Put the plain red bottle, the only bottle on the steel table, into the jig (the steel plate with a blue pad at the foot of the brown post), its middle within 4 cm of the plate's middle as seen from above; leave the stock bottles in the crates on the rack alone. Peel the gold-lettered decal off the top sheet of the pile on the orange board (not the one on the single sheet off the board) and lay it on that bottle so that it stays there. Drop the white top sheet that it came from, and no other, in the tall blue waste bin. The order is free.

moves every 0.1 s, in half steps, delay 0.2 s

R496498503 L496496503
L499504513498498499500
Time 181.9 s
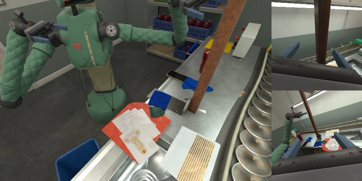C545 R405554407595510469468509406110e283648396 L569535392548507413414526455110e577620521

L499520526
L503542541496496500500
L504560557492494498500
L506574571492492498500
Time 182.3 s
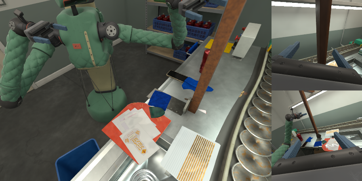C545 R405554407595510469468509406110e283648396 L569538395549506413415525454110e576626520

L506574576492490498500
L505576578490490498500
L508578577492490498500e426630529
L513580577493492501500e422620539
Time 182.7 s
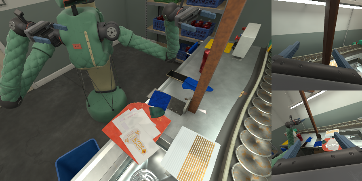C545 R405554407595510469468509406110e283648396 L572554410554500416418523447110e565656519

L514582578493492501500e416614542
L515580576493492501500e412606545
L520582576494492504500
L522580575496494505500
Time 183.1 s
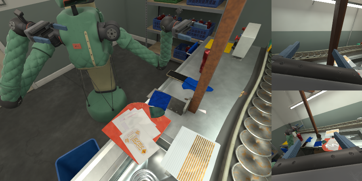C545 R405554407595510469468509406110e283648396 L575572426559496419421520442110e549683527

L525580574496494505500
L528580573496494505500e407566556
L531582574497496505500e408556563
L533578571498496508500e419544559
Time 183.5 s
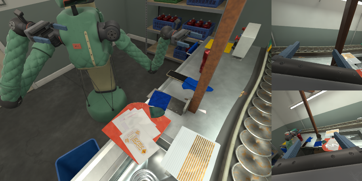C545 R405554407595510469468509406110e283648396 L581590442562495422423515438110e529702538

L537580571498496508500
L539578567500498509500
L541578568499498511500
L543578569499498511500e441512559
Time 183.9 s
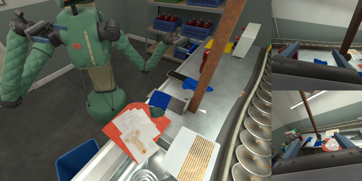C545 R405554407595510469468509406110e283648396 L589608457564498424424510436110e510712552

L544578567501498512500
L544574565501498512500
L541568559502500510500
L534556549503500508500
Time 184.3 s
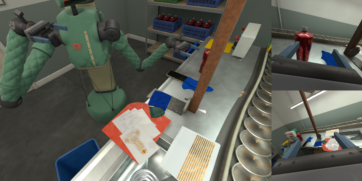C545 R405554407595510469468509406110e283648396 L598626471565504424424504435110e497715566

L523538535501500507500
L513520519
L503506508
hold
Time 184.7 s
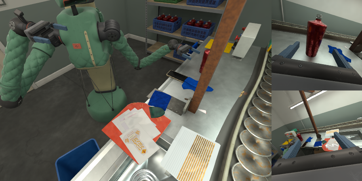C545 R405554407595510469468509406110e283648396 L606637480565508424424500435110e491715575

L499496502
hold
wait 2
L495492502
hold
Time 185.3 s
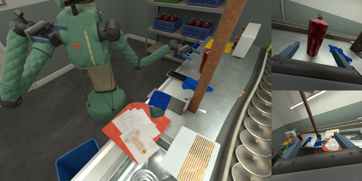C545 R405554407595510469468509406110e283648396 L606638481565508424424500435110e491714575

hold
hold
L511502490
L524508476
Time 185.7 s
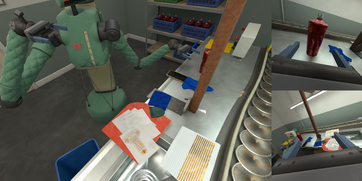C545 R405554407595510469468509406110e283648396 L606637481565508424424500435110e491714575

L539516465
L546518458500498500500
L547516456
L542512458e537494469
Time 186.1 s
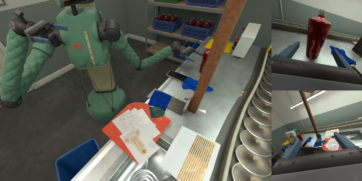C545 R405554407595510469468509406110e283648396 L612640475565508424424500435110e495714571

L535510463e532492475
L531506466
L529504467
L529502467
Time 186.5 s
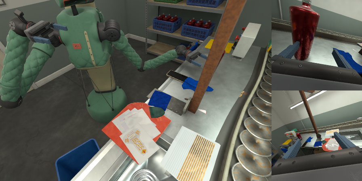C545 R405554407595510469468509406110e283648396 L621644465565508425425500434110e501714564

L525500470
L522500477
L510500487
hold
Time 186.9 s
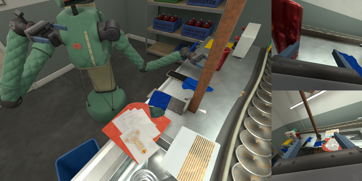C545 R405554407595510469468509406110e283648396 L627645458565508425424500434110e507713559

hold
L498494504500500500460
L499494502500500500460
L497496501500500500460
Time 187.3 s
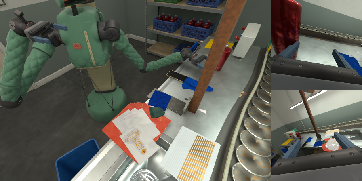C545 R405554407595510469468509406110e283648396 L628645457565508425424500434110e508712557

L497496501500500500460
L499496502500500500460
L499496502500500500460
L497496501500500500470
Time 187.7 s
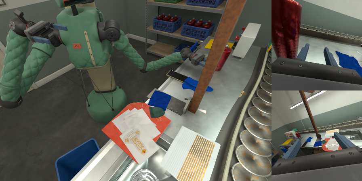C545 R405554407595510469468509406110e283648396 L628645457565509425424500434039e508712557

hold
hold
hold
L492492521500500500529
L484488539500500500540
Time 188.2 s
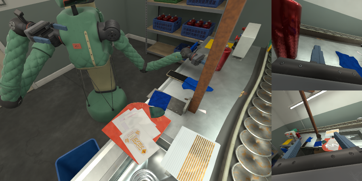C545 R405554407595510469468509406110e283648396 L628645457565509425424500434000e508712557

L477484558500500500540
L478482569500500500540
L490486573502500501540
L509488570504500502540
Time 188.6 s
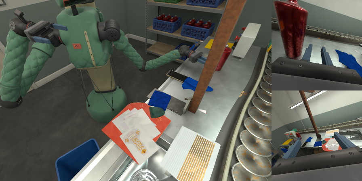C545 R405554407595510469468509406110e283648396 L625643466565509425425500434040e506712562

L528492562505500504540
L541496550505500504521
L548498545506500505500
L549500532506500505500
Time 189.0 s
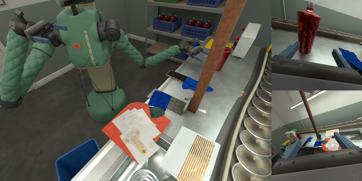C545 R405554407595510469468509406110e283648396 L629642480565513425425500434110e505709572

L547500509
L543502485502500501500
L538502467
L536500462
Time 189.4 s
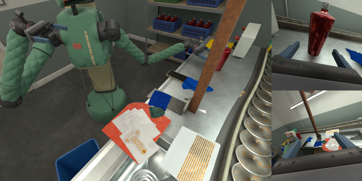C545 R405554407595510469468509406110e283648396 L640643484564517425424500435110e512703576

L533500463
L533502463
L532502460
L531502462
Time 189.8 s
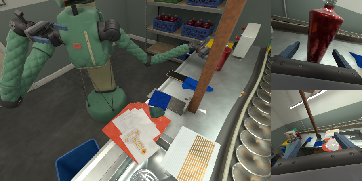C545 R405554407595510469468509406110e283648396 L648644475564517425424500435110e519701570

L529498467
L521500474
L510496487
hold
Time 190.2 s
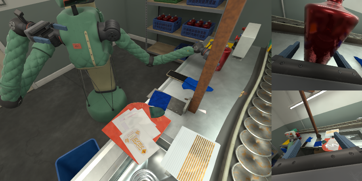C545 R405554407595510469468509406110e283648396 L655645467564517425424500435110e525698564

L497496501
hold
L499496502500500500460
L499496502500500500460
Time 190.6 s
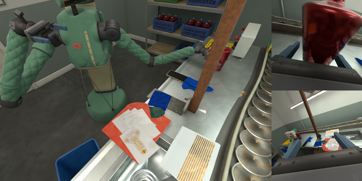C545 R405554407595510469468509406110e282648396 L656645466564517425424500435110e527698563

L497496501500500500460
L496496503500500500460
L496496503500500500490
L499496502500500500490
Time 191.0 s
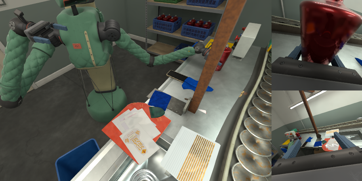C545 R405554407595510469468509406110e283648396 L656645466564518425424500435078e527698563

L499496502500500500490
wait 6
L498496504
hold
hold
hold
L492476507
L485456513
L469432514502502501500
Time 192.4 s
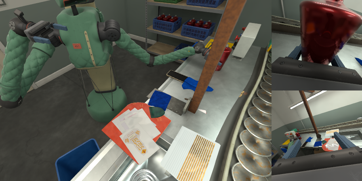C545 R405554407595510469468509406110e283648396 L656645466564518426424500435078e527697563

L451422510505502503500
L427434495513504506500
L408452474518506509500e515476525
L398468463522506510500e517474526
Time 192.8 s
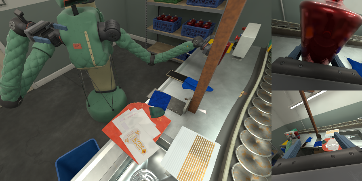C545 R405554407595510469468509406110e282648396 L648633468563521426424501435078e529695566

L395478460521508512500e519474520
L393484456523508513500
L394482457523508513500
L392482458523508513500
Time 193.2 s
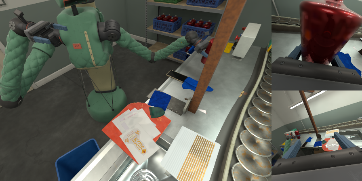C545 R405554407595510469468509406110e282648396 L626628461557538427421504439078e531690571

L390482457523508513500
L390482457524508511500
L389480459524510511500
L393482460523508513500e556440484
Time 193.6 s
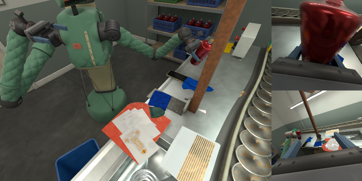C545 R405554407595510469468509406110e283648396 L603626452550555433417507445078e538683572

L391482460523508513500e561432478
L389480459523508513500e564426468
L391480460523508513500
L391482455524504514500
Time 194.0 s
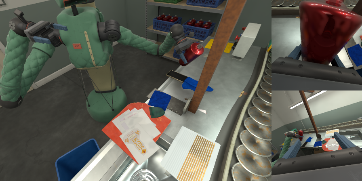C545 R405554407595510469468509406110e283648396 L581623443541569441413509451078e549671569

L395488455525500516500
L400492450525496518500
L403496448526490521500e570372431
L417504450523484522500e559364435
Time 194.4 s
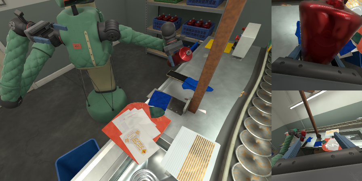C545 R405554407595510469468509406110e282648396 L558622433532583454412508453078e562653559

R496496503 L429508453523478522500
L445512457521474521500
L456514457518472517500
L463520456517472519500
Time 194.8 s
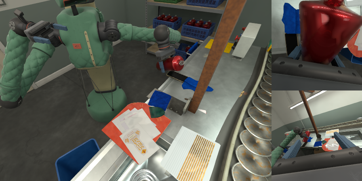C545 R405554407595510469468509406110e283648396 L541625423523594474418504442078e575626544

L464526454519474520500
L468536450518478522500
L472548447518482524500
L480558444518486528500e489396420
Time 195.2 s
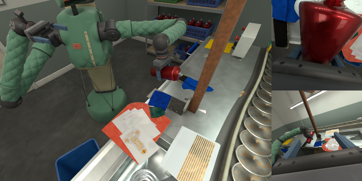C545 R405554407595510469468509406110e283648396 L533632413513599492431503428078e579597532

L487560448516490527500e486420418
L493548459510494520500e487446430
L498530472505498513500
L497510488501500507500
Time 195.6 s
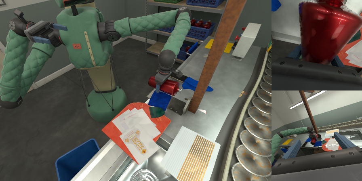C545 R405554407595510469468509406110e283648396 L529645402494600507437501422078e577575517

hold
hold
hold
L506506496
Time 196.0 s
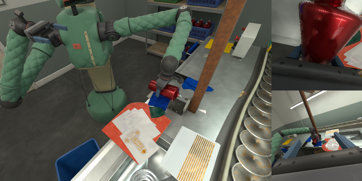C545 R405554407595510469468509406110e283648396 L529649399489599508437500422078e576572512

L512520493502500501500
L515526492
L513524491
L510518494500500500500
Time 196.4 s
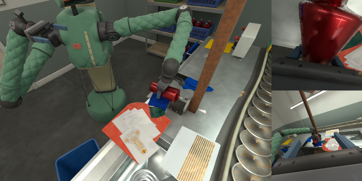C545 R405554407595510469468509406110e283648396 L531653398489599510437500422078e576571511

L505512498
L503508499
L501506498
L500500500
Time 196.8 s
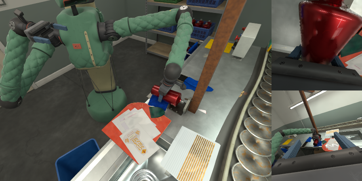C545 R405554407595510469468509406110e283648396 L533658396488599510437500422078e575571508

L499498502500500500522
hold
hold
hold
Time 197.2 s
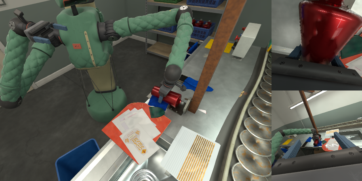C545 R405554407595510469468509406110e283648396 L533660396488599510437500422089e575571507

hold
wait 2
L498476504
L496452503
L496428503e498490504
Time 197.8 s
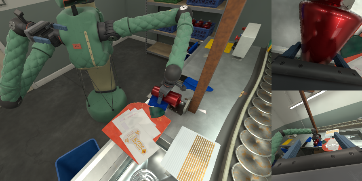C545 R405554407595510469468509406110e283648396 L533659396488599510437500422100e575571507

L495416502
L486414491498508499500
L477422478496520498500
L470444466495528497500
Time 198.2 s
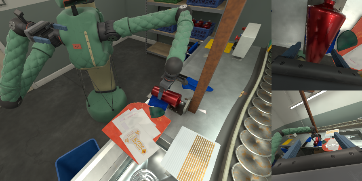C545 R405554407595510469468509406110e283648396 L533647396488599510437500422100e575570510

L465460457493534497500
L462468453493538497500e477458436
L460470454493538497500
L461470457493536497500
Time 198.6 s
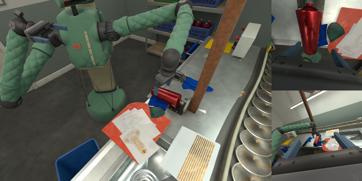C545 R405554407595510469468509406110e283648396 L527634389492599508423498436100e572560503

L461468455493536497500
L461468455491536496500
L460468453490536498500
L462472453492536498500
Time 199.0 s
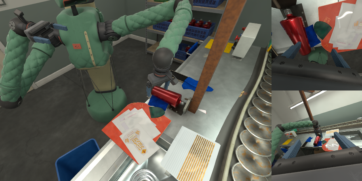C545 R405554407595510469468509406110e283648396 L519628379496600505408498460100e567552493

L463474452495538497500e473484441
L466478451495538497500
L467478449494538499497
L467480449494538499500
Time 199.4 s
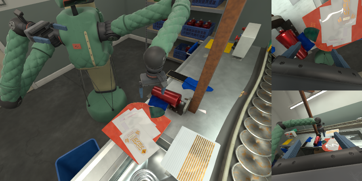C545 R405554407595510469468509406110e283648396 L511623368498600500401498487100e561546483

L467482447494536499496
L470486446496536500500
L470488446496538500500e473506436
L473492445497538501500
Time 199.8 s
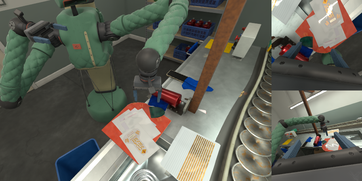C545 R405554407595510469468509406110e283647395 L504619357499600497401499515096e555543473

L475494444497536501497
L474494443497538501500
L474494443497538501500
L472492443495538502500
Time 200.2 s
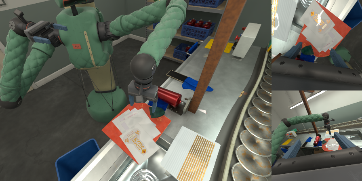C545 R405554407595510469468509406110e283647396 L498618344497600496409499542093e549543462

L475494444496536503497e465522437
L476494449497534501500e465524437
L476494451497532501500e464520441
L481494465497524501500e471516453
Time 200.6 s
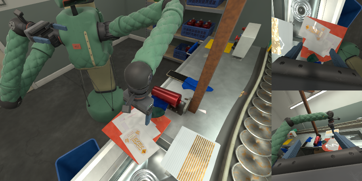C545 R405554407595510469468509406110e283647395 L493617332494600495425499566090e543544452

L488496479498516499500e478516463
L494494490
hold
hold
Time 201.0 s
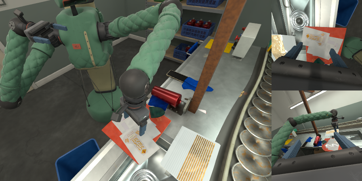C545 R405554407595510469468509406110e283647395 L489617323493600495439499579090e538546444

hold
R497500501 L499500502
R497510501e497526505 L499510502e492522485
R498526504e498540504 L498524504e492538485
R498538504e498552504 L498538504e492550485
